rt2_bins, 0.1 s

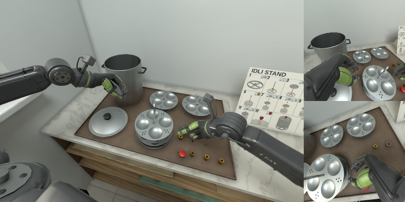R 442 43 961, -23 74 -63, 80 -22 -56, 24, tips 15 27 125, 24 66 126, 6 67 126, -10 40 66, -21 39 59. L 425 311 1098, 11 -58 -81, -98 -19 0, 12, tips 15 -33 124, 24 -60 125, 6 -61 125, -10 -40 66, -22 -39 59. Base. Camera 99 35 1440, 67 29 -68, 40 -92 0

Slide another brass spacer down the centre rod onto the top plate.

0 130 127 126 120 108 151 190 128 128 128 128 128 128 128 128 128 128 128 128 128 128 128 128 128 128 128 128 128 223 128 128 128 128 128 128 128 128 128 128 128 128 128 128 128 128 128 128
